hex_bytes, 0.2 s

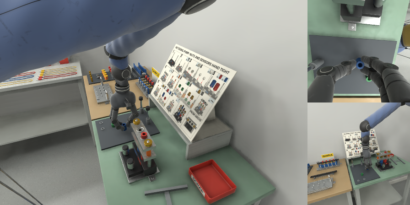R -148 528 664, -5 100 -2, -92 -5 -39, 9, tips 0 -17 176, 15 15 178, -15 15 177. Camera 1435, -1 53 85, 100 2 0

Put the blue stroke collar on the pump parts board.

7F47FB856800800801FFF800800800800800800800800800
